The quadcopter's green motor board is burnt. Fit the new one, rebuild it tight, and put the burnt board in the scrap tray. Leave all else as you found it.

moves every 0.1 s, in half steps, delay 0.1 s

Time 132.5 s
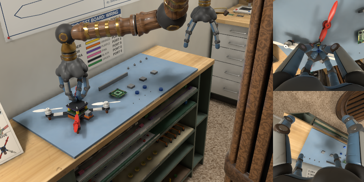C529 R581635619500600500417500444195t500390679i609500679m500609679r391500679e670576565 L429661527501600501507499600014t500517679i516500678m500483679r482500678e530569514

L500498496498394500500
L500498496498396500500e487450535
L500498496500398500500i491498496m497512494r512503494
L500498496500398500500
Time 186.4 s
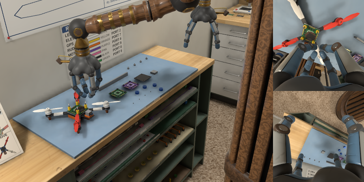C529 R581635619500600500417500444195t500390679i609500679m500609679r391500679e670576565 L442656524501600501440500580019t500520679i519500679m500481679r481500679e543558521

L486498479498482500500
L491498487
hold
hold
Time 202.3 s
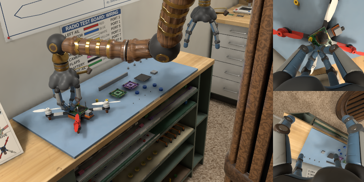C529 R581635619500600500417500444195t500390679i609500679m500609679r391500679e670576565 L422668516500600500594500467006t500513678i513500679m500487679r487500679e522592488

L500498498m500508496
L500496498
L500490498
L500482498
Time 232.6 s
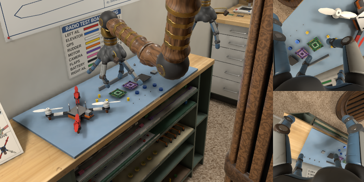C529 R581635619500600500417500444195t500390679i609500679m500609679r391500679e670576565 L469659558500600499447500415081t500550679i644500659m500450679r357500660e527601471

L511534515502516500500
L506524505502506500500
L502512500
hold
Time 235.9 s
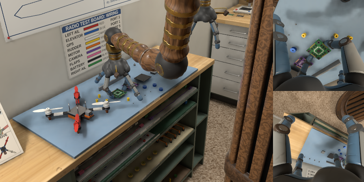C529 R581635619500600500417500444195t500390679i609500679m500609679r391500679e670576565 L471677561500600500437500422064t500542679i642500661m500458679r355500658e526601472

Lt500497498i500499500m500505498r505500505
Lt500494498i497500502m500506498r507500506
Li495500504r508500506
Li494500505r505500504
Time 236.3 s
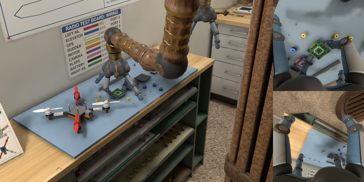C529 R581635619500600500417500444195t500390679i609500679m500609679r391500679e670576565 L471677561500600500437500422063t500541678i642500661m500459679r358500661e526601472

Lt500496499i493500505r507500505
Li495500504m500507498r507500505
hold
Li497500502r504500502
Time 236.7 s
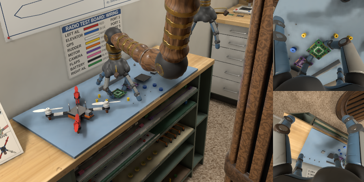C529 R581635619500600500417500444195t500390679i609500679m500609679r391500679e670576565 L471677561500600500437500422062t500541679i634500667m500459679r368500668e526601472

L498496498i499500500
L498490498
L500480496i499500501
L500472496i496500502e507496509
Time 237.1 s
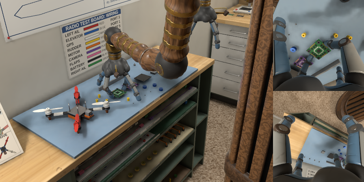C529 R581635619500600500417500444195t500390679i609500679m500609679r391500679e670576565 L471676561500600500437500422062t500541679i632500668m500459679r371500670e526601472

L500464498
L500454498i499500501r500500501
L496442496500498500500i500501500
L493436493
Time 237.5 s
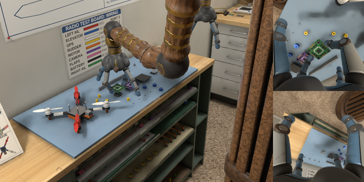C529 R581635619500600500417500444195t500390679i609500679m500609679r391500679e670576565 L471668561500600500437500422062t500541679i629500670m500459679r370500670e528601472

L470446481500496500500i499500500r501500500
L441462466498494500500r499500499
L420478456498494498500
L410490451500494498500r501500500
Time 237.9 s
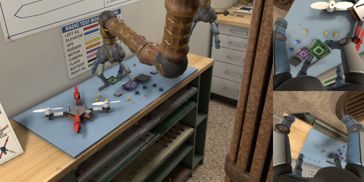C529 R581635619500600500417500444195t500390679i609500679m500609679r391500679e670576565 L465657557500600500440500420062t500541679i629500670m500459679r371500670e526600473

L407498447500494500500e471490513
L405500447500494502500e468488517
L410498451500494502500
L418498454
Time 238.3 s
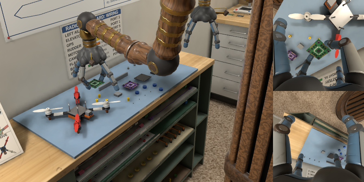C529 R581635619500600500417500444195t500390679i609500679m500609679r391500679e670576565 L444656547501600500443501418062t500541679i629500670m500459679r372500670e519599475

L433498462500496502500
L449498469
L466498479
L479498486
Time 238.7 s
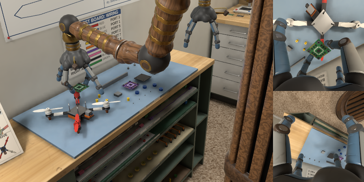C529 R581635619500600500417500444195t500390679i609500679m500609679r391500679e670576565 L428656539501600500445501416062t500541679i629500670m500459679r372500670e511597477

hold
L498498496
hold
hold
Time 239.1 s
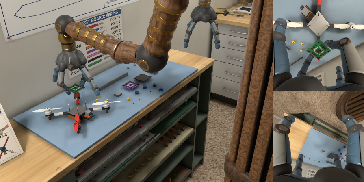C529 R581635619500600500417500444195t500390679i609500679m500609679r391500679e670576565 L426656538500600500446500416062t500541679i629500670m500459679r372500670e511597477

L500500498
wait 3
L501500490
L504500480
L507502465
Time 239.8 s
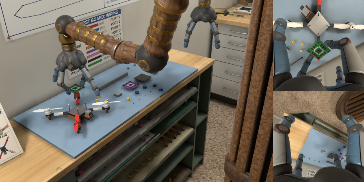C529 R581635619500600500417500444195t500390679i609500679m500609679r391500679e670576565 L427656537500600500446500416062t500541679i629500670m500459679r372500670e511598475

L511504451
L512508439
L514510433
L512512439500500498500e515516463
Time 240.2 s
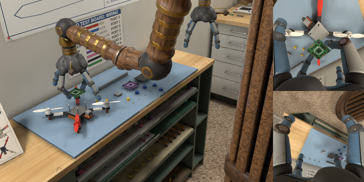C529 R581635619500600500417500444195t500390679i609500679m500609679r391500679e670576565 L429657528499600500445500416062t500541679i629500670m500459679r372500670e514601468

L508512455
L504514476
L501514492
L500510498
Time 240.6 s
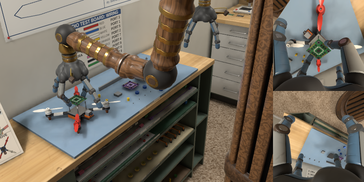C529 R581635619500600500417500444195t500390679i609500679m500609679r391500679e670576565 L431660518500600501445500416062t500541679i629500670m500459679r372500670e516604461

hold
L500500496
L500502498
L498502498
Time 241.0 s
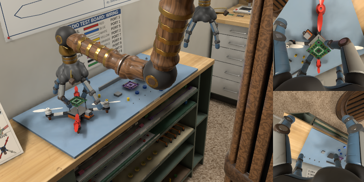C529 R581635619500600500417500444195t500390679i609500679m500609679r391500679e670576565 L431661518500600500445500416062t500541679i629500670m500459679r372500670e516604460

L498500496
hold
hold
L502500496
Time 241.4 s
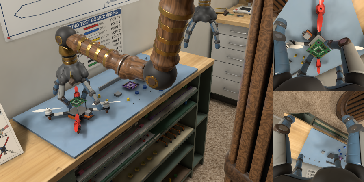C529 R581635619500600500417500444195t500390679i609500679m500609679r391500679e670576565 L430662518500600500445500416062t500541679i629500670m500459679r372500670e516604460

hold
hold
hold
L500498500
hold
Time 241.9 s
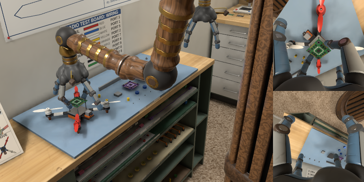C529 R581635619500600500417500444195t500390679i609500679m500609679r391500679e670576565 L431662518500600500445500416062t500541679i629500670m500459679r372500670e517604460

L500500498
hold
L498500496
hold
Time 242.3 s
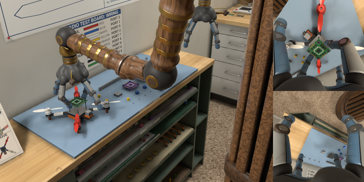C529 R581635619500600500417500444195t500390679i609500679m500609679r391500679e670576565 L431662519500600500445500416062t500541679i629500670m500459679r372500670e516604460

hold
hold
L500502498
L500504498
L500508496
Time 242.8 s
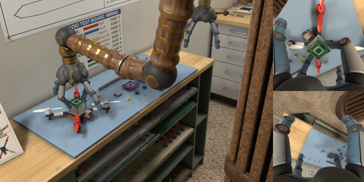C529 R581635619500600500417500444195t500390679i609500679m500609679r391500679e670576565 L431662518500600500445500416062t500541679i629500670m500459679r372500670e516604460

L500514496
L500518498
L500520498
L500522498
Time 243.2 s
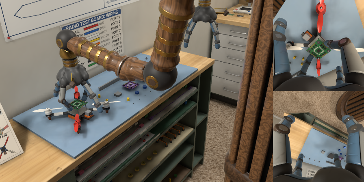C529 R581635619500600500417500444195t500390679i609500679m500609679r391500679e670576565 L431665518500600500445500416062t500541679i629500670m500459679r372500670e516604460

L500522498
L500518496
L500514496t500497499m499505498r499500500
L500510498t500499500m500502500r499500500
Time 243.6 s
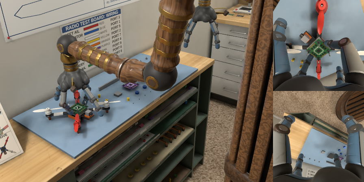C529 R581635619500600500417500444195t500390679i609500679m500609679r391500679e670576565 L431670518500600500445500416062t500541679i629500670m500459679r372500670e516605459

Lt500501500m500499500r501500500
L500502498t500501500r501500500
Lt500502500m500498500
Lt500502500m500497500
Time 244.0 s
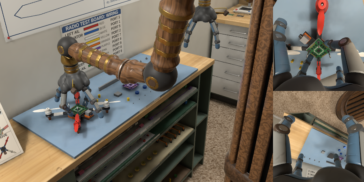C529 R581635619500600500417500444195t500390679i609500679m500609679r391500679e670576565 L431671518500600500445500416065t500542679i629500670m500458679r373500671e516605459

Lt500506500i503500498m500494500r497500498
Lt500504500i510500494r490500494
Li512500492r486500491
Li511500492r487500491
